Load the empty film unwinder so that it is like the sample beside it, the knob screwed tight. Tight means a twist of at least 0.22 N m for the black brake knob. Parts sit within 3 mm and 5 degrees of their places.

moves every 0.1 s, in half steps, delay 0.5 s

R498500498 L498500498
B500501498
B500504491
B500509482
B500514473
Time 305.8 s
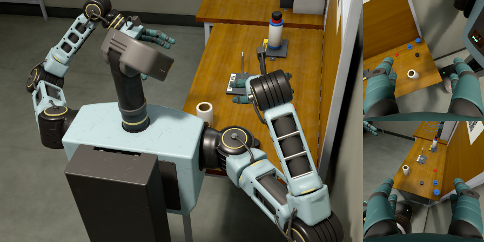C543 R535678463505562579599489502112t519434631i519566631m481566631r481434631e551706379 L468695525572563470448521417112t519566631i519434631m481434631r481566631e378716531

B500518464
B500522455
B501527447
B501530440
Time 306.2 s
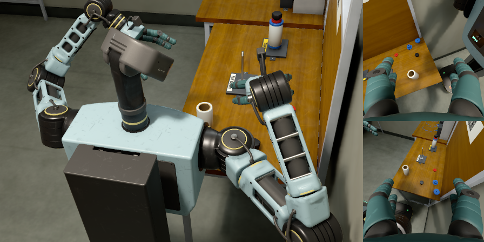C543 R535678461506562579599489501112t519434631i519566631m481566631r481434631e550706378 L469695525571563469446520418112t519566631i519434631m481434631r481566631e378716532

B501533434
R496498501 B501536428
B502539423
B502540419
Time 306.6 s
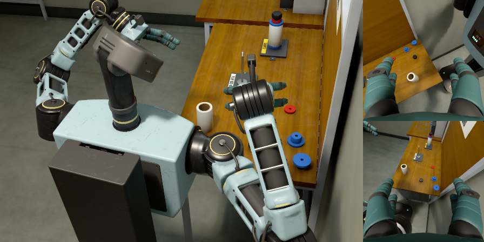C543 R530678455515562577599489490112t519434631i519566631m481566631r481434631e538706371 L471695525567563462438520424112t519566631i519434631m481434631r481566631e381716541

B502542416
B502543414
B503543413
B503543413
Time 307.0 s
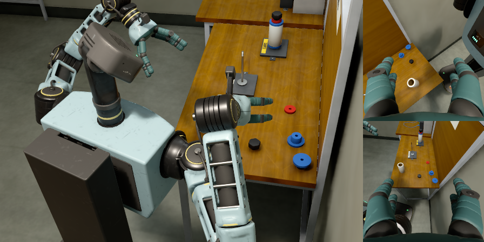C543 R519678444529561573595489471112t519434631i519566631m481566631r481434631e512706361 L475695525559563449424520438112t519566631i519434631m481434631r481566631e389716557

B503543414
B502542416
B502540420
B502538424
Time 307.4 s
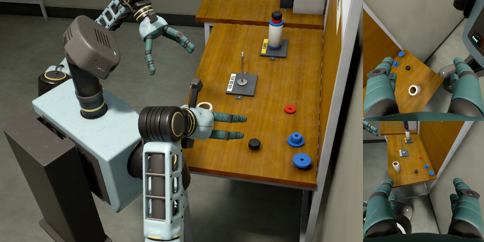C543 R502678435546561564585489449112t519434631i519566631m481566631r481434631e476706356 L479695524545563437412520458112t519566631i519434631m481434631r481566631e403716575

B501536428
B501533434
B501529441
B501526448
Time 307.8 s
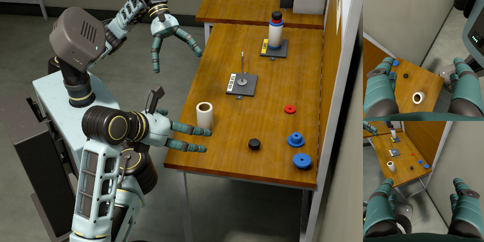C543 R484677430560561551570489430112t519434631i519566631m481566631r481434631e440706359 L483695522528563428404520480112t519566631i519434631m481434631r481566631e422716590

B500522456
B500518464
B500513473
B500509482
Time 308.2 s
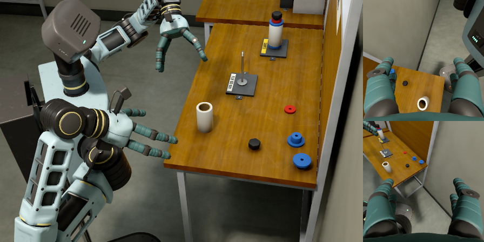C543 R469677429569561538555489417112t519434631i519566631m481566631r481434631e410706369 L486695520513563424402520500112t519566631i519434631m481434631r481566631e441716598

B500504492
hold
hold
hold
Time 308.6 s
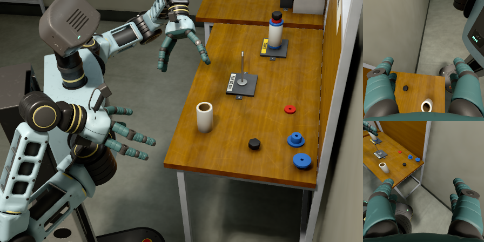C543 R460677430573562529545489411112t519434631i519566631m481566631r481434631e392706379 L488695518504563422403520512112t519566631i519434631m481434631r481566631e453716602

hold
L498498502
hold
hold
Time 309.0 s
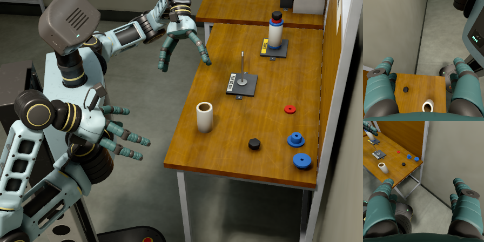C543 R458678430574562528543489410112t519434631i519566631m481566631r481434631e388706381 L488695517502563422403520514112t519566631i519434631m481434631r481566631e456716602

hold
L518518502498492500500t500490500i500510500m500510500r500490500
L540538505496482501500t500488500i500512500m500512500r500488500
L567564509494472503500t500489500i500512500m500512500r500488500
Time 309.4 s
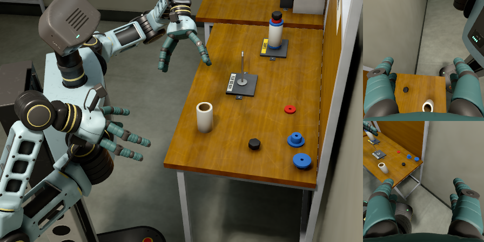C543 R458678430574562528543489410112t519434631i519566631m481566631r481434631e388706381 L488695517502563422403520514112t519566631i519434631m481434631r481566631e456716602

L585580511493464505500t500489500i500511500m500511500r500489500
L597592513491460505500t500489500i500511500m500511500r500489500
L603596512492458503500t500489500i500511500m500511500r500489500
L605598512492458503500t500489500i500511500m500511500r500489500
L605598512492458503500t500491500i500511500m500511500r500489500
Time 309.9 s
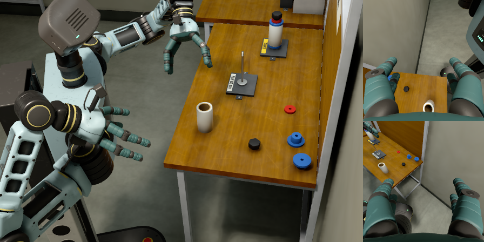C543 R458678430574562528543489410112t519434631i519566631m481566631r481434631e388706381 L492698517506562422402520509097t519556631i519443631m481443631r481557631e455717603

L605600512492458503500t500491499i500514499m500514499r500486499
L605600512492456503500t500497500i500503500m500503500r500497500
L605600512492456503500t500489499i500515498m500515498r500485498
L605598512494456503500t500501500i500498500m500498500r500502500
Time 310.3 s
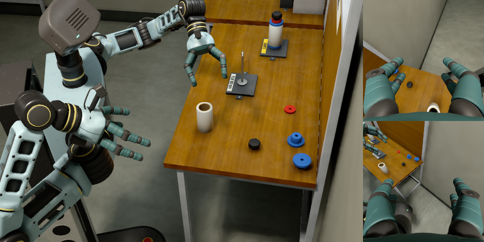C543 R458678430574562528543489410112t519434631i519566631m481566631r481434631e388706381 L507712519520559422402517488073t519544631i519455631m481455631r481545631e452724604

L605598512494458503500i500498500m500498500r500502500
L605598512492458503500
L605600512492458503500
L605598512492456503500
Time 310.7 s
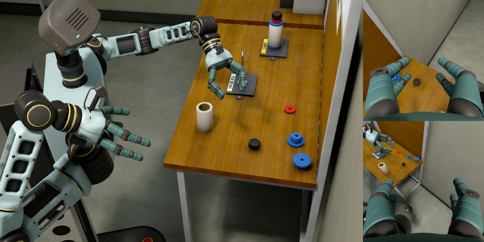C543 R458678430574562528543489410112t519434631i519566631m481566631r481434631e388706381 L524727521535556425407514466054t519535631i519465631m481465631r481535631e450730602

L606598510492456503500
L606598510492456503500
L606596510492456503500
L602592509494458503500
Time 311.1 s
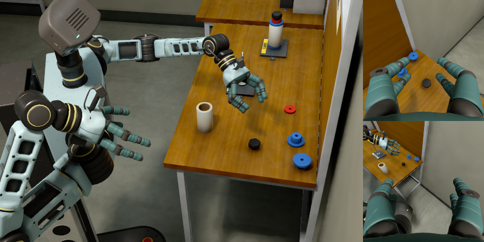C543 R458678430574562528543489410112t519434631i519566631m481566631r481434631e388706381 L541742522549554432416509447054t519536631i519465631m481465631r481535631e451735598

L588580507494464503500
L570564507496470501500
L544542504498480502500
L522522503498488500500
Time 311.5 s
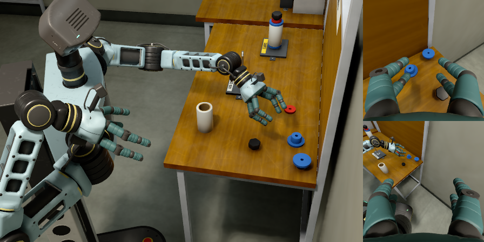C543 R458678430574562528543489410112t519434631i519566631m481566631r481434631e388706381 L558757524562552442430504429055t519536631i519464631m481464631r481536631e455740590

hold
hold
hold
hold
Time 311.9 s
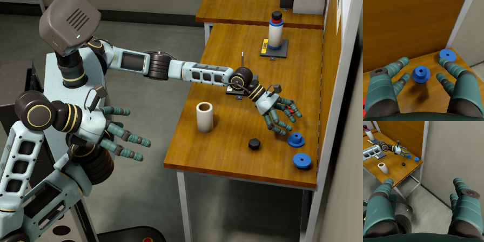C543 R459678430574562528543489410112t519434631i519566631m481566631r481434631e388706381 L572770525571552452444500417056t519536631i519464631m481464631r481536631e461742579

hold
hold
L496496501
hold
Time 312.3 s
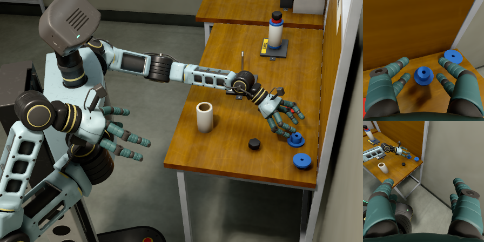C543 R458678430574562528543489410112t519434631i519566631m481566631r481434631e388706381 L574772526573551454447500415056t519536631i519464631m481464631r481536631e462742577

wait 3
L505510495
L513524490
L518534486
L520538484t500494500i500506500m500506500r500494500
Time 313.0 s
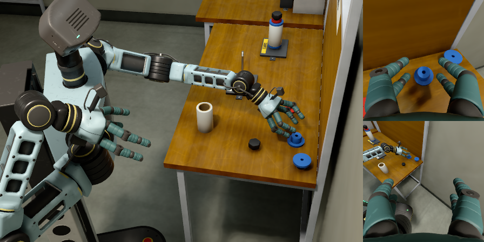C543 R458678430574562528543489410112t519434631i519566631m481566631r481434631e388706381 L574771526573551455447500415056t519536631i519464631m481464631r481536631e462742577

L516534488t500488500i500512500m500512500r500488500
L511528491t500488500i500512500m500512500r500488500
L504518497t500489500i500512500m500512500r500488500
Lt500496499i500508498m500508498r500492498
Lt500491497i500515495m500516495r500485495
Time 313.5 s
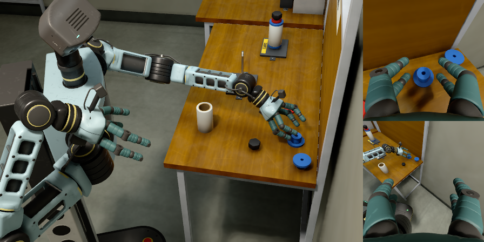C543 R458678430574562528543489410112t519434631i519566631m481566631r481434631e388706381 L576774524573551454447500415056t519536631i519464631m481464631r481536631e463742574

Lt500487495i500521491m500524491r500476491
Lt500487495i500520491m500526490r500474490
Lt500492497i500513494r500475490
L497498506t500499500i500503500m500523492r500478492
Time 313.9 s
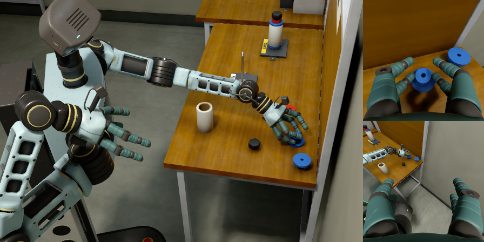C543 R458678430574562528543489410112t519434631i519566631m481566631r481434631e388706381 L578779522573551454447500415032t519524631i519475631m481475631r481525631e465742569

L491480521500496500500t500510505i500483508m500504501r500497501
L481460540500490500500r500496501
L469434565500484500500m500506500
L459418583500482500500m500507499r500494499e457506585
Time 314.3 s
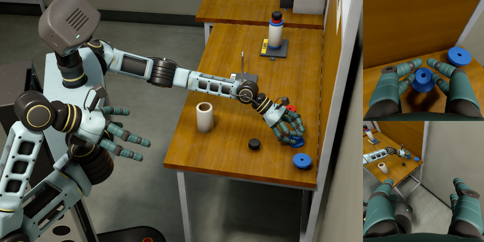C543 R458678430574562528543489410112t519434631i519566631m481566631r481434631e388706381 L578779522573551454447500415001t519511627i519494625m481476631r481523631e465742569

L453408599500480500500m500508498r500493498
L448408606500478500500m500509498r500492498
L447410610500478500500r500491498
L447416612500478500500m500510497r500490498
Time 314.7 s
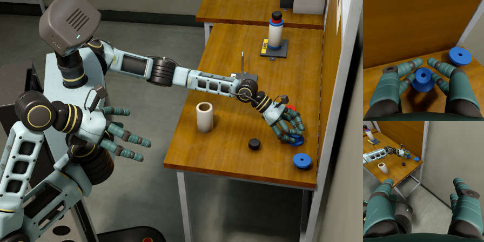C543 R459678430574562528543489410112t519434631i519566631m481566631r481434631e388706381 L578778525573552456448500414013t519517630i519487629m481475632r481524632e464742572

L447418614500478500500m500511497
L444422616500478500500r500489497
L444426620500478500500m500512496r500488497
L444430622500478500500m500513496r500487496
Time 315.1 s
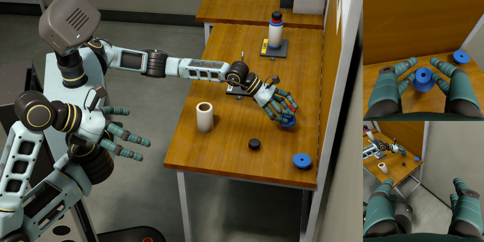C543 R458678430574562528543489410112t519434631i519566631m481566631r481434631e388706381 L571765538577552464458500409023t519520631i519480631m481476632r481524632e457742585

L443436624500478500500
L441442623500478500500m500514496r500486496
L441446623500478500500m500514495r500485495
L442452621500478500500m500515495
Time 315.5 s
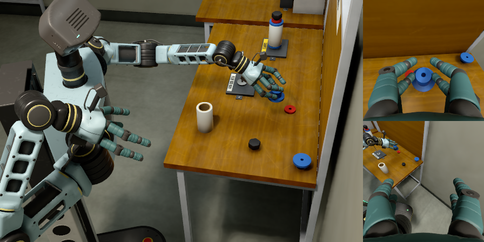C543 R458678430574562528543489410112t519434631i519566631m481566631r481434631e388706381 L563752556581552473469500405023t519520631i519480631m481476632r481524632e449740598

L447462608500480500500m500516495r500484495e437470538
L458472587500484500500r500484495
L472484557m500517494r500483494
L486492530500494500500m500518494
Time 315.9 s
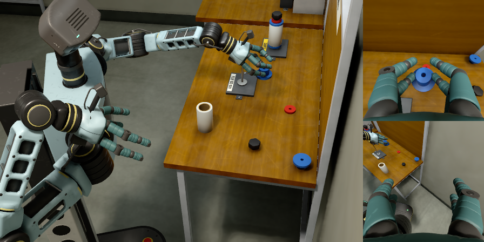C543 R458678430574562528543489410112t519434631i519566631m481566631r481434631e388706381 L555742575584552483480500402023t519520631i519480631m481476632r481524632e439735608

Lr500482494
Lm500519493
Lm500520493r500481494
hold
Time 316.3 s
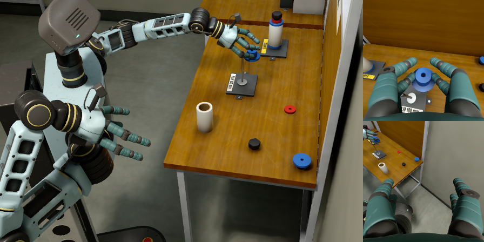C543 R458677430574562528543489410112t519434631i519566631m481566631r481434631e388706381 L547736593585551492491500400023t519520631i519480631m481476632r481523632e429729615

L496498501m500521493r500480493
L490498513r500479493
L482496526m500522492
L475498535m500523492r500478492
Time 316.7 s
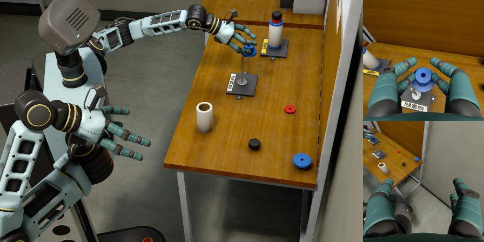C543 R458678430574562528543489410112t519434631i519566631m481566631r481434631e388706381 L545735597586552494493500400023t519520631i519480631m481476632r481523632e427728616

L473500539
L478504531m500524491r500477492
L483510524
L491516511m500525490r500476491
L495520505m500526490
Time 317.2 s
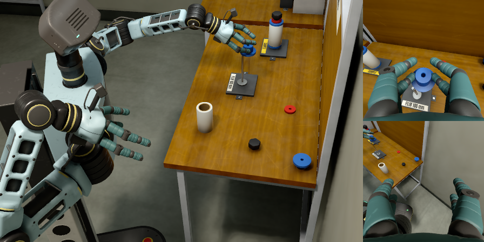C543 R458678430574562528543489410112t519434631i519566631m481566631r481434631e388706381 L544735598586552494494500400023t519520631i519480631m481476632r481523632e425727616

L498524502r500475491
L498530500m500527490
L498544500r500474490
L498558500m500528489
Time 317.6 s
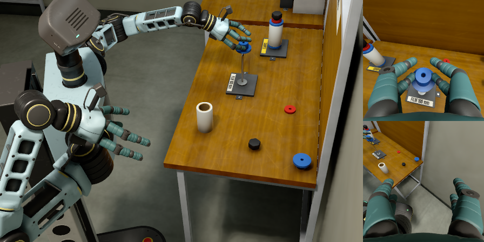C543 R458677430574562528543489410112t519434631i519566631m481566631r481434631e388706381 L541736603586551494493500400023t519520631i519480631m481477632r481523632e420725618

L498580498r500473490
L498596498
L498608498m500529488r500472489
L498612500
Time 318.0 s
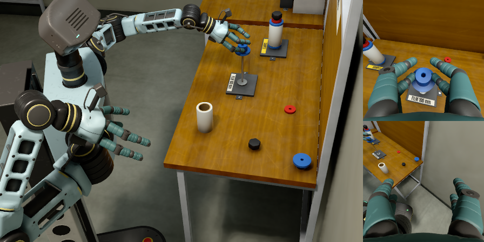C543 R458678430574562528543489410112t519434631i519566631m481566631r481434631e388706381 L540740604585552494494500400023t519520631i519480631m481477632r481523632e419725618

L498602500m500530488r500471489
L496588499r500470488
L496566497m500531487
L496550499
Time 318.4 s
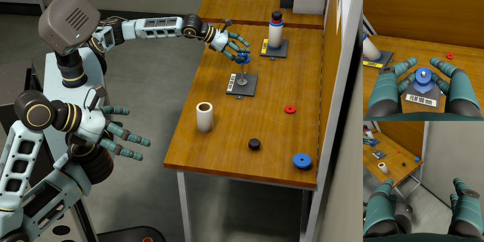C543 R458678430574562528543489410112t519434631i519566631m481566631r481434631e388706381 L541750604586551494494500400023t519520631i519480631m481477632r481523632e418728618

L498534500m500532486r500469487
L498524500
L498514500m500533486r500468486
hold
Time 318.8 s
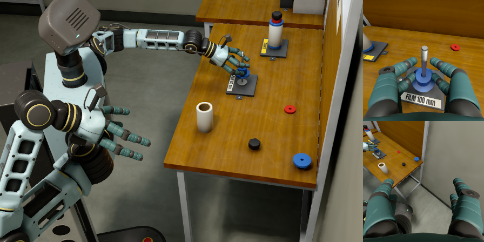C543 R458677430574562528543489410112t519434631i519566631m481566631r481434631e388706381 L541767604586551494493500400023t519520631i519480631m481477632r481523632e418733615

Lm500533485r500467486
Lm500534485r500467485
Lm500534484r500466485
hold
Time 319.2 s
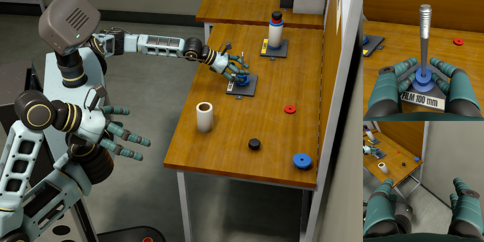C543 R458678430574562528543489410112t519434631i519566631m481566631r481434631e388706381 L540774604586551494493500400023t519520631i519480631m481477632r481523632e418736614

Lt500507500i500493500m500529486r500471487
L498500500t500519500i500481500m500517491r500483492
L498498500t500527500i500473500m500505497r500495497
Li500477500m500500498r500500498
Lm500496499r500504499
Lm500492500r500508500
Lm500488501r500512501
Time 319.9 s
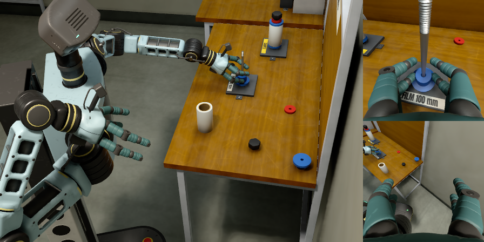C543 R458678430574562528543489410112t519434631i519566631m481566631r481434631e388706381 L540774604586551494494500400025t519521631i519479631m481477632r481523632e418736614

Lm500483501r500517501
Lm500483501r500517501
Lm500487500r500513500
hold
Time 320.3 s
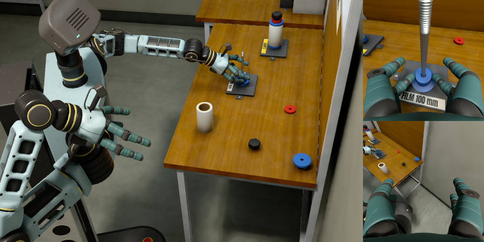C543 R458678430574562528543489410112t519434631i519566631m481566631r481434631e388706381 L541774604586552494494500400076t519547631i519454631m481475630r481525630e418736614

L500498498
hold
hold
hold
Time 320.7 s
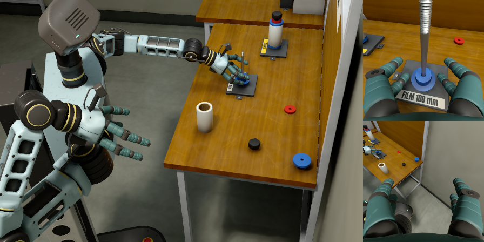C543 R458677430574562528543489410112t519434631i519566631m481566631r481434631e388706381 L540774604585552494494500400079t519548631i519452631m481460631r481540631e418736614

L476484495502508502500
L451466490502516502500t500499500i500501500m500502500r500499500
L422444478503528504500m500501500
L404430463503534504500
L396424446503538506500
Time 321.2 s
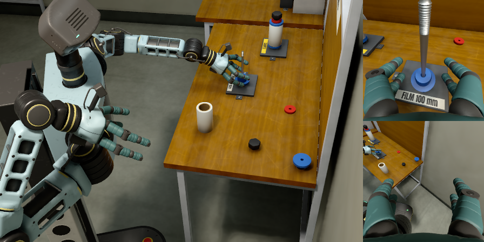C543 R458677430574562528543489410112t519434631i519566631m481566631r481434631e388706381 L540774604586552494494500400079t519548631i519452631m481453631r481548631e418736614

L396424432503540508500
L400428418503542508500
L403436407503542508500
L411444396501542508500
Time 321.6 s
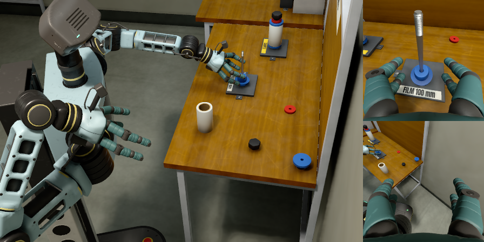C543 R458678430574562528543489410112t519434631i519566631m481566631r481434631e388706381 L535770603585552490487501401078t519547631i519452631m481453631r481547631e414729617

L418454386501542508500
L430470376501542508500
L439486369501542506500
L453506363501542506500
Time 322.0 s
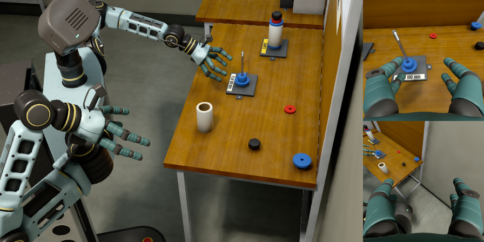C543 R458677430574562528543489410112t519434631i519566631m481566631r481434631e388706381 L519759594579556474468502405078t519547631i519453631m481453631r481547631e404706622

L465522364501540506500
L479530382501536506500
L492530408501528504500
L497520443
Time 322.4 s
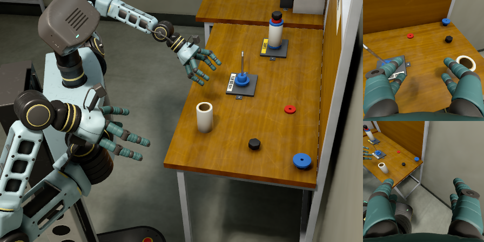C543 R458677430574562528543489410112t519434631i519566631m481566631r481434631e388706381 L506751577569559459448502414078t519547631i519453631m481453631r481547631e399692620

L500512470
hold
hold
hold
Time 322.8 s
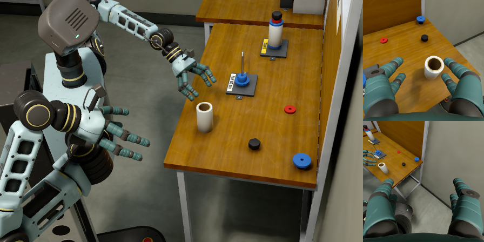C543 R458677430574562528543489410112t519434631i519566631m481566631r481434631e388706381 L499754557557562446431500427078t519547631i519453631m481453631r481547631e403701622

hold
hold
hold
L505512493
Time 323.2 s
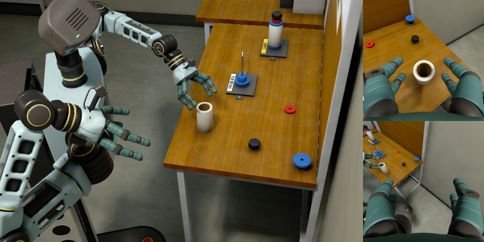C543 R458677430574562528543489410112t519434631i519566631m481566631r481434631e388706381 L499756549553563443426500432078t519547631i519453631m481453631r481547631e406712622

L510524485
L515534480
L517538480t500494500i500505500m500506500r500494500
L512534483t500488500i500511500m500512500r500488500
L510528487t500488500i500511500m500512500r500488500
L505518493t500488500i500511500m500512500r500488500
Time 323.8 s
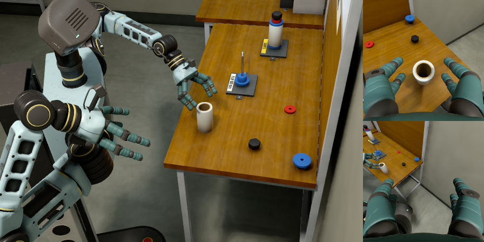C543 R458677430574562528543489410112t519434631i519566631m481566631r481434631e388706381 L499757549553563443426500433078t519547631i519453631m481453631r481547631e406713622

Lt500495500i500511500m500505500r500495500
Lt500495500i500505500m500501500r500495500
Li500505500m500499500r500501500
Lt500493499i500509498m500511499r500489499
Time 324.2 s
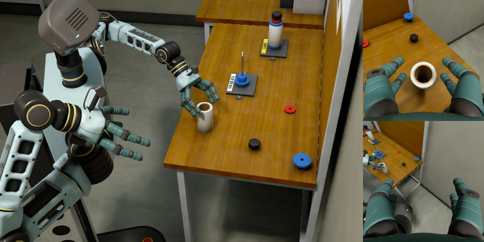C543 R458677430574562528543489410112t519434631i519566631m481566631r481434631e388706381 L501762546552563442426500433069t519542631i519456631m481457631r481543631e409722620

Lt500485496i500523493m500526494r500475494
L500500500500502500500t500477492i500534486m500539486r500462486
Lt500504501i500495501m500505500r500495500
L505488509500496500500m500505500r500495500
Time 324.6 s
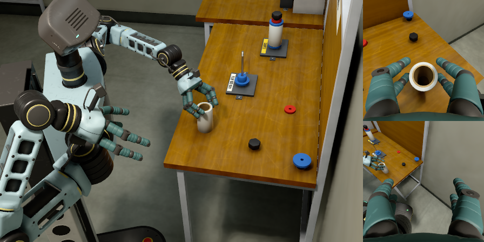C543 R458677430574562528543489410112t519434631i519566631m481566631r481434631e388706381 L502764545553563443426500433047t519532631i519468631m481465631r481535631e410725619

L515466524500486500500m500506500
L529436542500474500500m500508500r500493500
L540412562500464500500m500509499r500491499
L549396573500458500500t500501500m500510499r500490499
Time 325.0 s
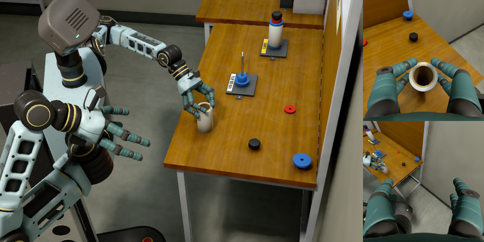C543 R458678430574562528543489410112t519434631i519566631m481566631r481434631e388706381 L502764545552563443426500433014t519517628i519487627m481467631r481533631e410725619

L554390582500454500500m500511498r500489498
L557388586500452500500m500512498r500488498
L561390591500450498500
L562394593500450498500m500513498r500487498
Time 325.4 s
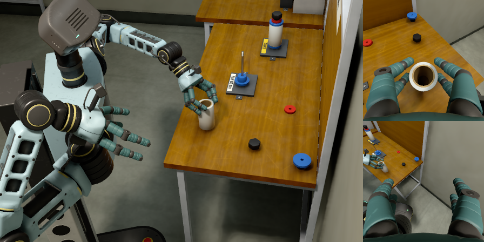C543 R458678430574562528543489410112t519434631i519566631m481566631r481434631e388706381 L504761548555563445430500429039t519528631i519473631m481466632r481534632e410723620

L566400595500450498500m500514497r500486497
L568408600500452500500m500515497r500485497
L571416604500450500500m500516497
L574432611502450500500m500517497r500484497
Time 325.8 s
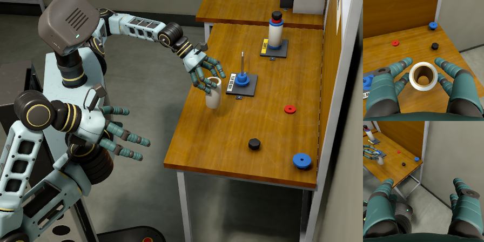C543 R458677430574561528543489410112t519434631i519566631m481566631r481434631e388706381 L512745560566563459448500415041t519529631i519471631m481466632r481534632e410718621

L578448613502450498500r500483496
L574470609502454498500m500518496r500482496
L564492593502460498500m500519496
L546504567502470500500m500520496r500481496
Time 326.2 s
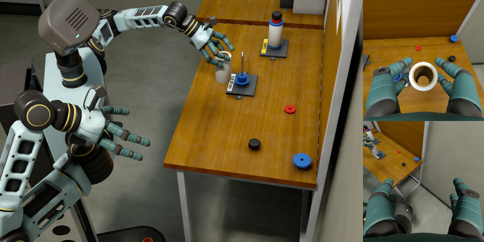C543 R458677430574561528543489410112t519434631i519566631m481566631r481434631e388706381 L523729576574563478472500404041t519529631i519471631m481466632r481533632e418720620

L525506540m500521495
L510504517502490500500r500480495
Lm500522495r500479495
Lm500523494r500478495
